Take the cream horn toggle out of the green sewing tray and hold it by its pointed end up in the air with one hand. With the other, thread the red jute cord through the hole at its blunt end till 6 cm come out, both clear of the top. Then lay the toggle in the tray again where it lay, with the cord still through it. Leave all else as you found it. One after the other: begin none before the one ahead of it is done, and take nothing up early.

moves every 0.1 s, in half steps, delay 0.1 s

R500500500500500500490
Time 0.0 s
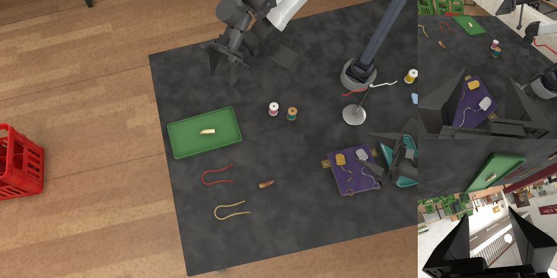C568 R485754397454547425579482441075 L577749340422540548549493587075

R498502496502504497500
R493504489506508494481
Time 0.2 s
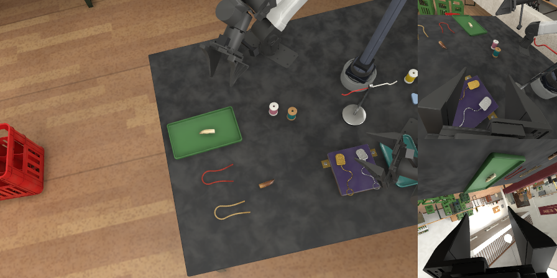C568 R485754397454547425578482441065 L577749340422540548549493587075

R483506474512518486500
R475508458518528480490
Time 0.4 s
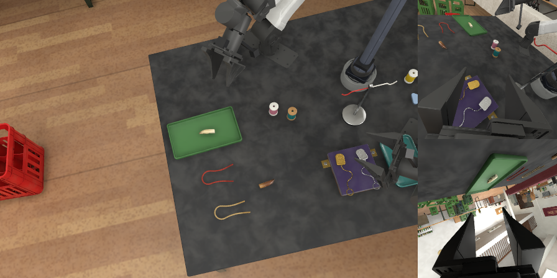C568 R484755396453551428576481437054 L577749340422540548549493587075

R465512444525538473500
R461516434530546467490
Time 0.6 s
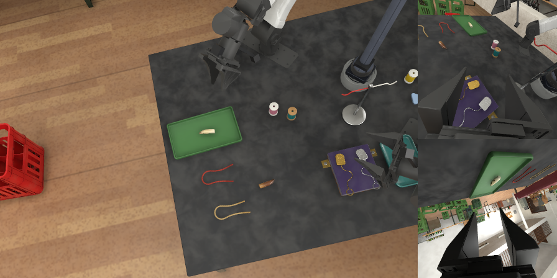C568 R481756392450559437567480428044 L577749340422540548549493587075

R459524426535550462500
R464528426536550461500
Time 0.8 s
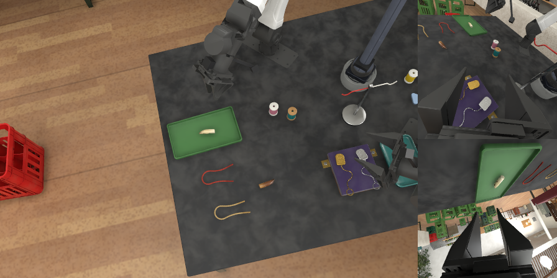C568 R477757384448571453551482416034 L577749340422540548549493587075

R469528434535548462500
R473526443533542466500
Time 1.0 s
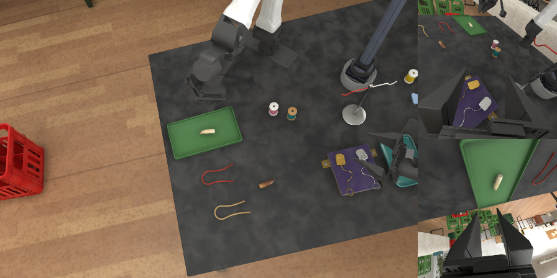C568 R473760377451582470534486407034 L577749340422540548549493587075

R479522456526534474500
R486516472517522482500
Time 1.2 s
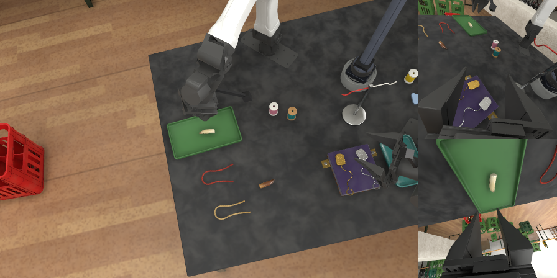C568 R470762371458589486519493402034 L577749340422540548549493587075

R494508485510512490500
hold
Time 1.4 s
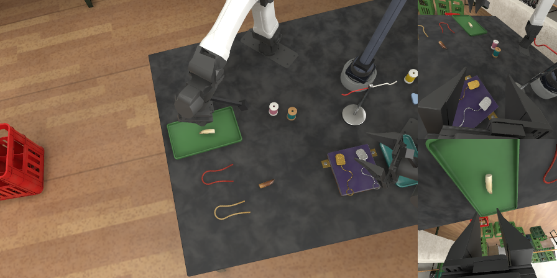C568 R469763369462592493512497401034 L577749340422540548549493587075

hold
hold
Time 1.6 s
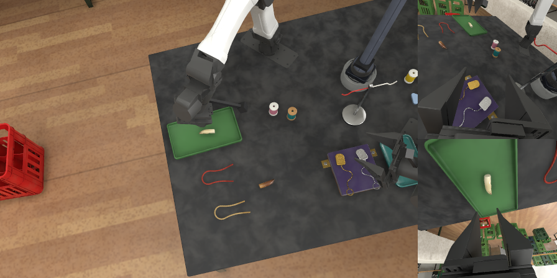C568 R469763369463593494511498401034 L577749340422540548549493587075

R499510497501502498496
R498520496500502500495
R496532491
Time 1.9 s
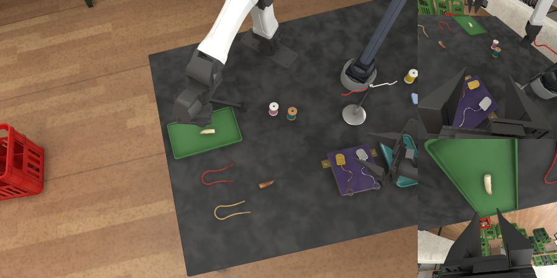C568 R469763369463593495510498401030 L577749340422540548549493587075

R493544492
R495554493501502498500
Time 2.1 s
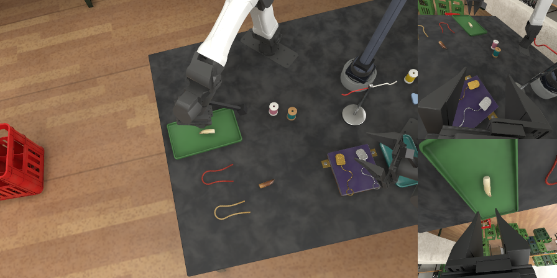C568 R468766368462592494510498401029 L577749340422540548549493587075

R496556495
R498546496
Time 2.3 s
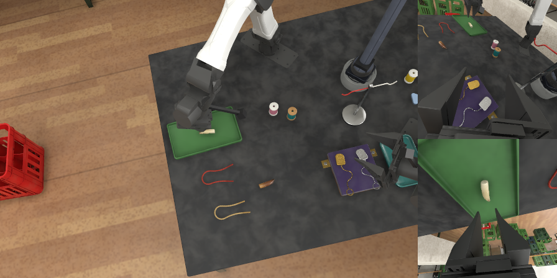C568 R467771367463593494510498400029 L577749340422540548549493587075

R498534499
R499524502
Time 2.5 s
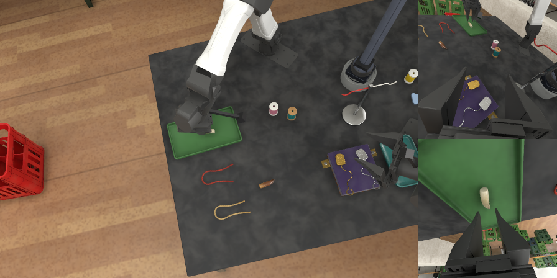C568 R467776367463593495510498400029 L577749340422540548549493587075

R500516500
R500510500
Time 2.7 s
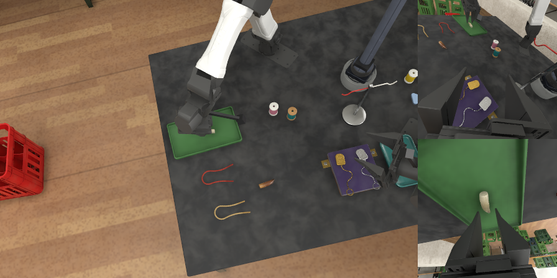C568 R467778367463593495510498400029 L577749340422540548549493587075

hold
hold
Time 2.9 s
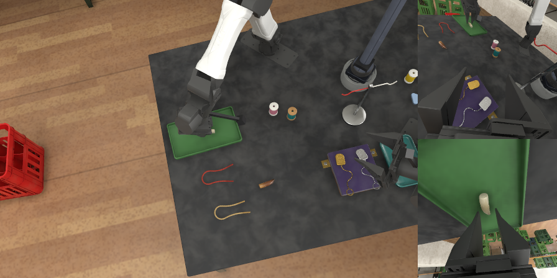C568 R467778366463593495510498400029 L577749340422540548549493587075

R499504502500500500494
hold
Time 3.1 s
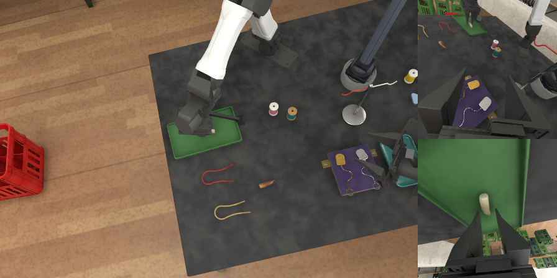C568 R467778366463593495510498400029 L577749340422540548549493587075

R502504501500500500494
R502504501
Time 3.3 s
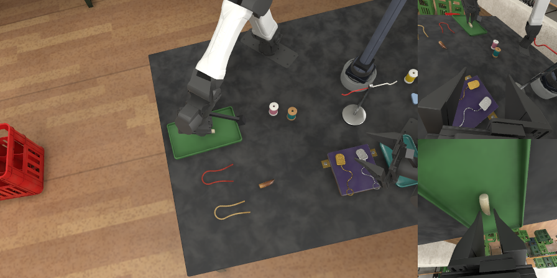C568 R467778366463593494510498401018 L577749340422540548549493587075

R498504503500502500494
hold
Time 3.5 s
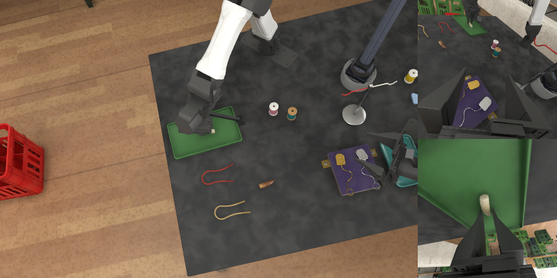C568 R467779367463593495510498400012 L577749340422540548549493587075

R500500500500500500496
hold
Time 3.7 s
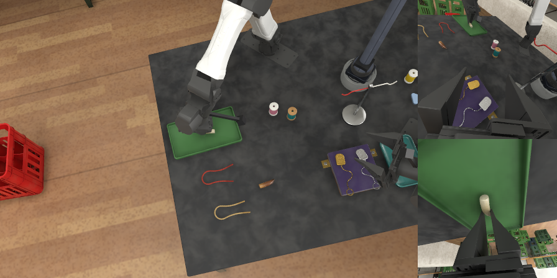C568 R467779367463593495509498400011 L577749340422540548549493587075

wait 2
R500494500500500500497 L493500501495504502495
R500488500498500499497 L484502500487510502490
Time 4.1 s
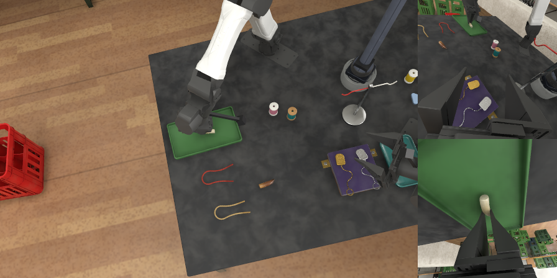C568 R467779367463593495510498400011 L577749340422540548549493587075

R497476501498502496497 L467504497475518504500
R499462497496502495497 L453508498461526508496
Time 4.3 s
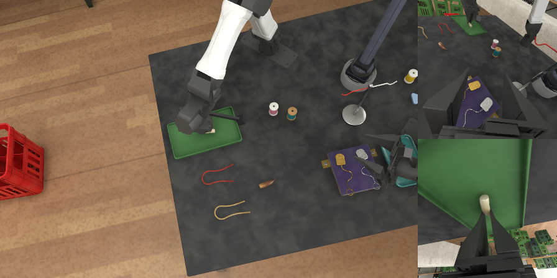C568 R467778367463593495509498400010 L575749340423541549552497585065

R500448496491504488500 L438510499448534510500
R505440496484504479497 L429512499443538511495
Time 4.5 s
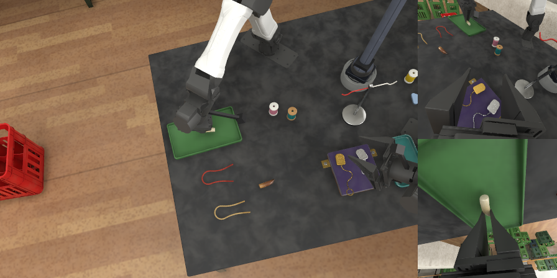C568 R467776367465594494509497400010 L571750340426545550559508580061

R508436493477508468500 L423512498440540512500
R511434493473510459500 L423512498441540510495
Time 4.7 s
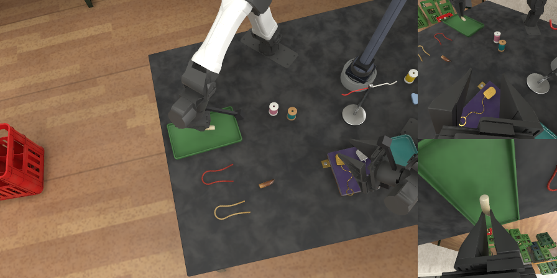C568 R468770366471595490507492401010 L564751339431553550568525569056

R512434491470510455500 L423512498440540509500
R515432490469510453500 L423512498439542511495
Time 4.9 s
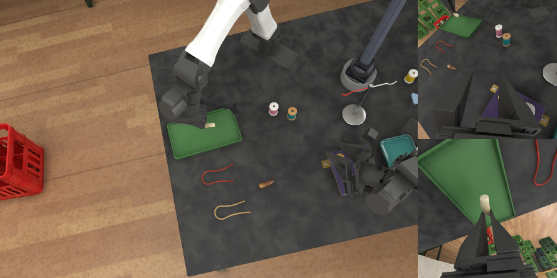C568 R469764366484597483502483402010 L557752339435560547575540552051

R516436488469510450500 L423514498439542511500
R515440490470510451500 L425514499441542510495
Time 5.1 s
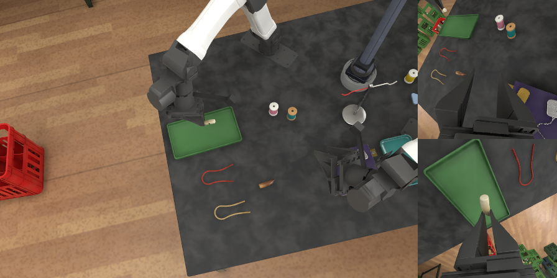C568 R470757365499596472496472404010 L549753339440567543580552531046

R511446493472510456500 L424514501441542510500
R508452493477510464500 L422514500440542509496
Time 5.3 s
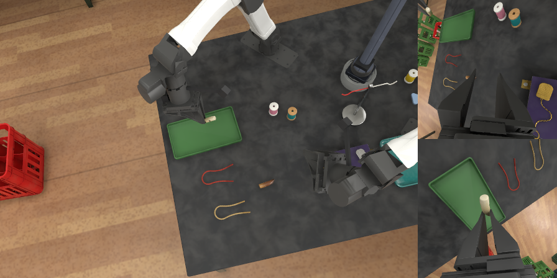C568 R472751364514592463487464407010 L542755338443573536580559508041

R506464494484506472500 L423514498440542509500
R505476496489504482500 L423512498440542509495
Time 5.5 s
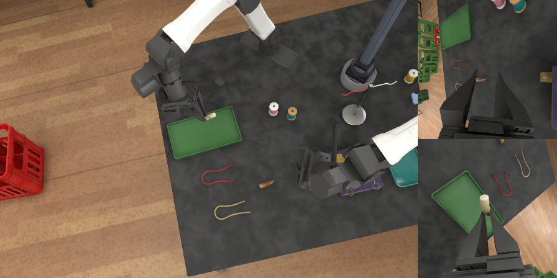C568 R473747363524586455479459411010 L534756338445578529578561484037

R501488498 L425512499441542510500
R500496500498502496500 L423512498441542510495
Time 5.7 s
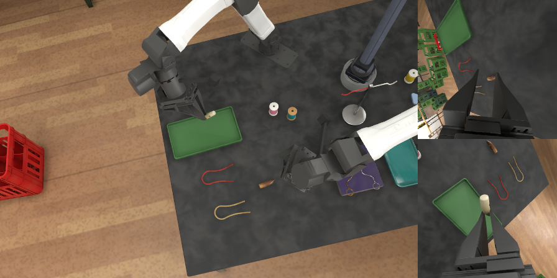C568 R474744363529582451476457413010 L527757338445581520571558460032

L421512497440542509500
L423512498440540509495
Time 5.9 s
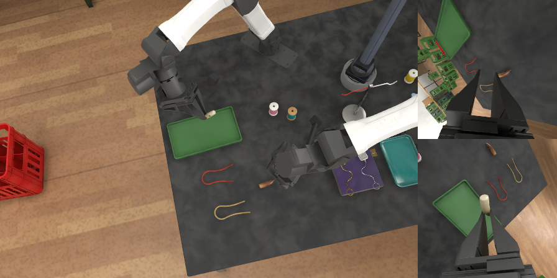C568 R474743363530582450475457414010 L519758337444582511562550440027

L422512500440542509500
L423512498441542510500
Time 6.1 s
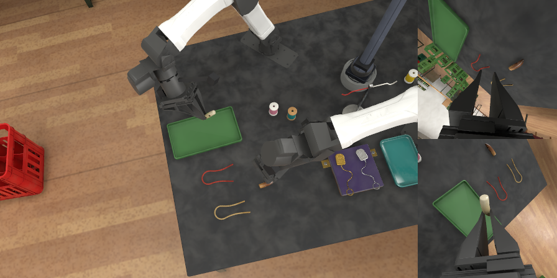C568 R474743363530581450475456414010 L511759337442582501551537423022

R498498499 L429510496447538509500
L439508498454532508500
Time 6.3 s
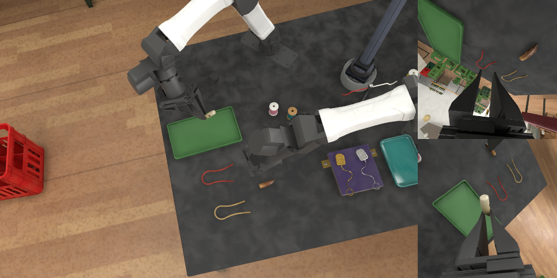C568 R474744363530581450475456414010 L504759336439579493538522410022

L454504499467522506500
L469504501477516503500
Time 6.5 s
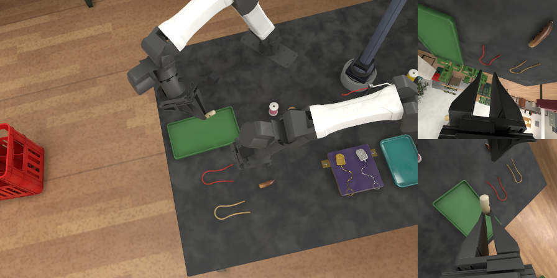C568 R474743363530581450475457414010 L498760336436576488527507404022

L481502501
hold
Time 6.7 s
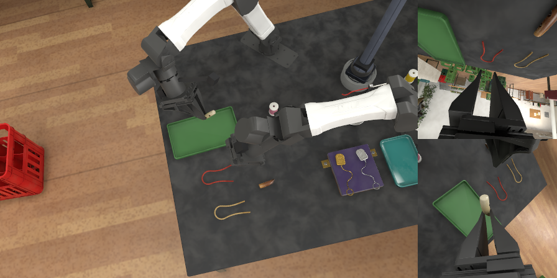C568 R474743363530581450475457414010 L495760336435574485522499402022

L496502502499500502500
hold
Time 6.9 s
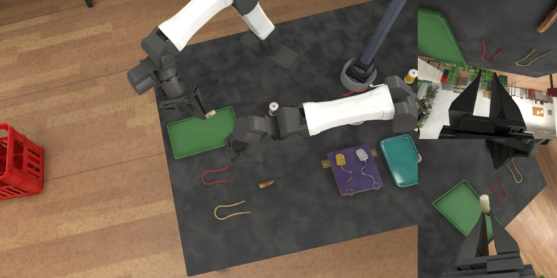C568 R474743363530581450475456414010 L494760335434574485520498402022

hold
L495506502
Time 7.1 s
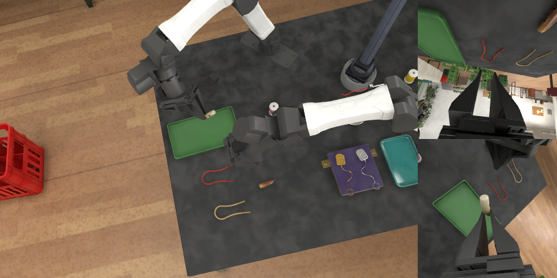C568 R474743363530581450475456414010 L494761336434573484521498402022

L487514502
L475528504498500499500
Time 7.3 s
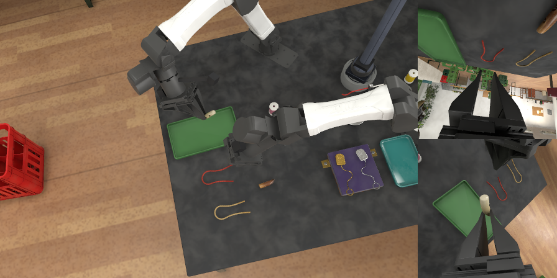C568 R474743363530581450475456414010 L493761336434574485521498402022

L463542504499498497500
L458552506499498497500
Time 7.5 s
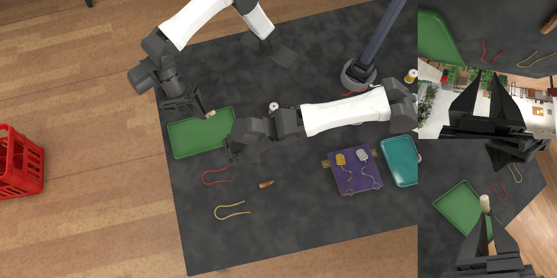C568 R474743363530581450475456414010 L491763336434574484521497402022

L460556505498498496500
L470554504
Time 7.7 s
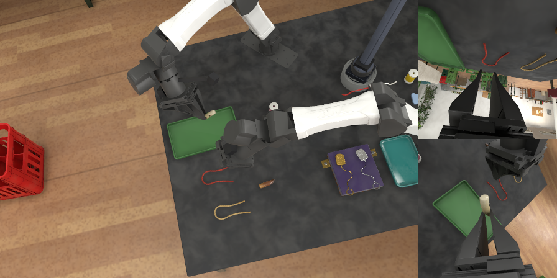C568 R474743363530581450475456414010 L487768336435574484521497402022

L477548503499498497500
L487540499
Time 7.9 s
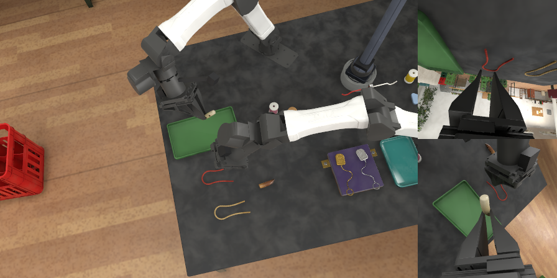C568 R474743363530581450475456414010 L484773337435574483521496402022

L489530499
L494522503
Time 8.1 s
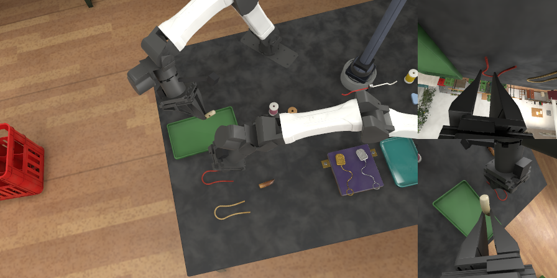C568 R474743363530581450475456414010 L482776336436575482522496403022

L495516502
hold
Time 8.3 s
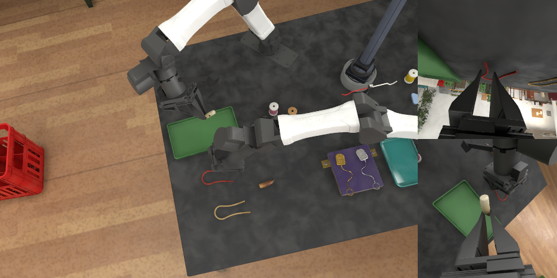C568 R474743363530581450475456414010 L482778336436575483522496403022

hold
hold
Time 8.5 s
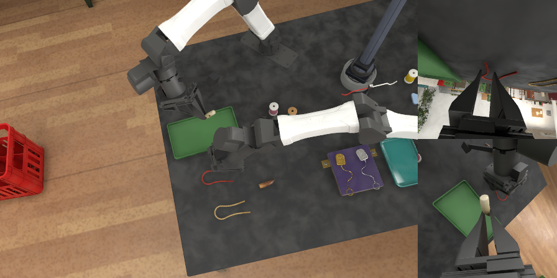C568 R474743363530581450475456414010 L481778336436575482522496403022

L496508500500500500500
L491508500499500502500
L492510502
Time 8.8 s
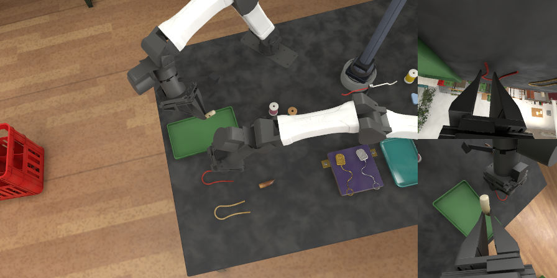C568 R474743363530581450475456414010 L481778336436575482522496403022

L495512497
hold
